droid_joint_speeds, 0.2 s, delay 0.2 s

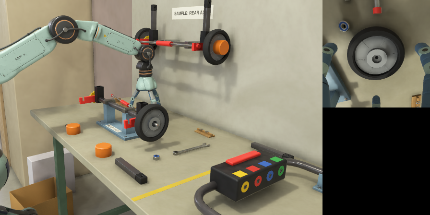R joints 9 39 61 1 64 33, 623 -106 72, 8 -3 -100, 74 -67 7, 142, tips 0 -82 146, 71 41 147, -71 41 147. Torso joints 157. Base. Camera -119 -1192 422, 58 77 -25, 80 -60 2

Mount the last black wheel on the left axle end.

[0.00, 0.20, -0.30, 0.01, 0.22, -0.62, 0.00, 0.000, 0.000, 0.000, 0.000, 0.000, 0.000, 0.000, 0.000, 0.000, 0.000, 0.000, 0.000, 0.00]
